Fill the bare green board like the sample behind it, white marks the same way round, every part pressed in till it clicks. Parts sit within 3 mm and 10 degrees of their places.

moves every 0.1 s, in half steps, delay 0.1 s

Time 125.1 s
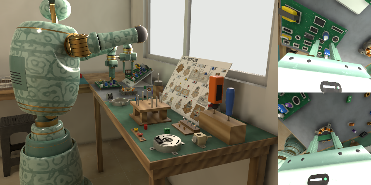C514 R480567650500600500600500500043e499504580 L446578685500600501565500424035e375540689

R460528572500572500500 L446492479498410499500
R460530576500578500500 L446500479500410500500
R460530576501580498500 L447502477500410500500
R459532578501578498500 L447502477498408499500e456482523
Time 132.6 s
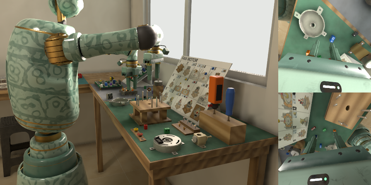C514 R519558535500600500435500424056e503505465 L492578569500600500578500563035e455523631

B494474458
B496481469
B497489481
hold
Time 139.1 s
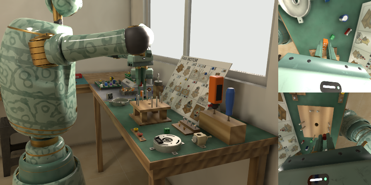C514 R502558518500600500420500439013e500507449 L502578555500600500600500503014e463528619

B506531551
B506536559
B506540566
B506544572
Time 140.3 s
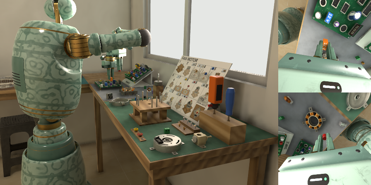C514 R464558632500600499468499405013e501507575 L444578663500600500581500559014e374528694

R502498496502500501500 B503520533
R503498495 B502513521
B501505509
hold
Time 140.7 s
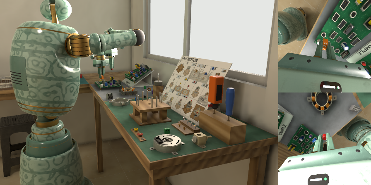C514 R453558646500600500477500403013e496507589 L430578676500600500575500566014e361528699

hold
hold
hold
hold
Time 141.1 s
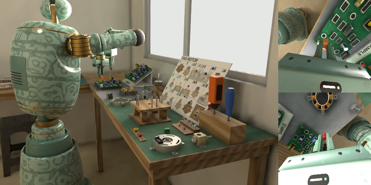C514 R453558646500600500477500403013e497507588 L430578675500600500575500566014e362528699

hold
R482506500500498500500 L505504509500514500500
R462516500500496500500 L512510521500528500500
R446524501500494500500 L517518530500540500500
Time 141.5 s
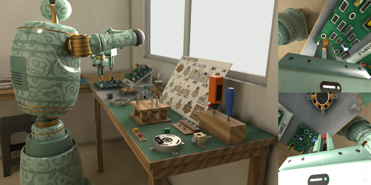C514 R452558646500600500477500403013e496507589 L431579676500600500578500563014e362528698

R440526501502492501500 L518524533500544500500
R445522500502492501500 L515530525501534498500
R456518499 L508528515503522499500
R476510500500498500500 L504516506
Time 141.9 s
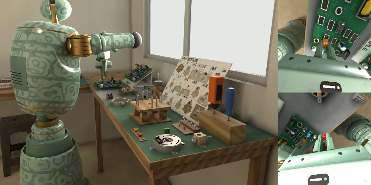C514 R440564647500600501482501402013e492511596 L434584683500600499592501538014e364534697

hold
R498498499 L499500497
hold
hold
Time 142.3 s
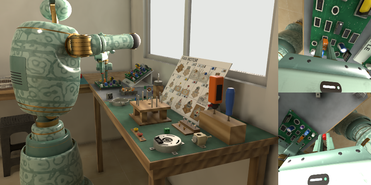C514 R437565647500600501483501401013e491512598 L435586683500600500594500534014e364536696

hold
hold
L499508502
L496518503
L499520497
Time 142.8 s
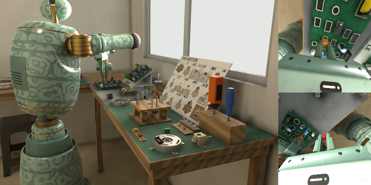C514 R437565647500600500483500401013e491512598 L435588684500600500594500534014e363537696

L503518495
L502516496
L498518499
hold
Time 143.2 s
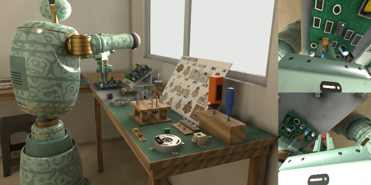C514 R437565647500600501483501401013e491512598 L435590684500600501594500534014e363539695

L498512499
L499510497500498500500
hold
L499512497
L499518497
L499526497
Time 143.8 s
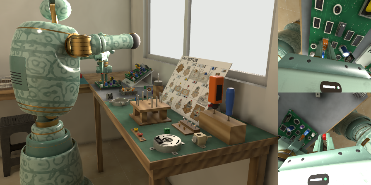C514 R437565647500600501483501401013e491512598 L435591684501600500594500534014e363539695

hold
hold
L499510497
L499496497
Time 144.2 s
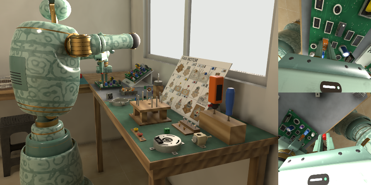C514 R437565646500600501483501401013e491512598 L435591684500600500594500534014e363539695

L501494498
hold
hold
hold
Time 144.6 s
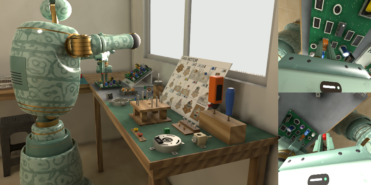C514 R437565647500600500483500401013e491512598 L435591684500600500594500534014e363539695

L501494498500500500527
hold
hold
L498498499
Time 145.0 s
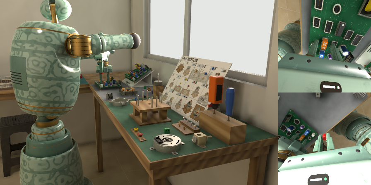C514 R437565647500600501483501401013e491512598 L435591683501600500594500534041e363539695

R499502502 L497496501
R493512519 L491474509500506500500
R488524541 L481452522500516500500
R481534560500500500500 L462446544499534502500
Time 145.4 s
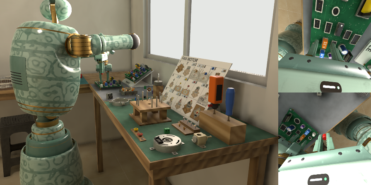C514 R436568651500600500483500401013e488513601 L433585686501600500596499529041e361536697

R478540569 L444450562499548502500e447486519
R477544573 L436460571500556500500
R478546571 L434470575500560500500
R480548566 L433474577499562502500
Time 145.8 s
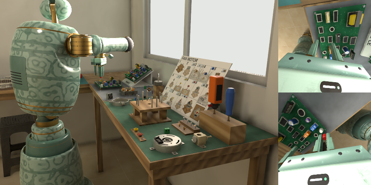C514 R431577667500600499483499401013e477519611 L420576701501600500599499488041e348533701

R483548556 L435476573499560502500
R488540539 L449482558499546502500
R492532521 L464486538502530501500
R497518507 L483492518502516501500
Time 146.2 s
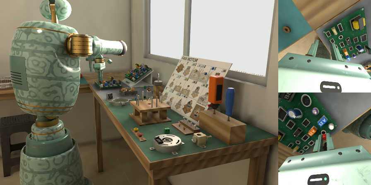C514 R429586676500600500483500401013e469524616 L409572714500600500589500454041e339533702

R499504502
hold
hold
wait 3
R504508497
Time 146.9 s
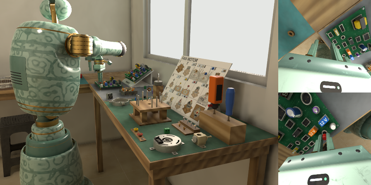C514 R429587676500600500483500401013e469524616 L408572715500600500588500452041e339533702

R504518497
R501522498
R496520500
R496516498
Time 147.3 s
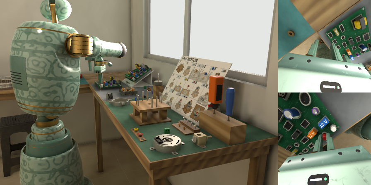C514 R429591676500600500483500401013e469527616 L408572715500600500588500452041e339533702

R499514497
R499512497
hold
hold
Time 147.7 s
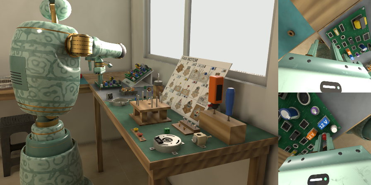C514 R429592676500600501483501401013e469527616 L408572715500600500588500452041e339533702

R499520497
R500528496
hold
R499524497
R499510497
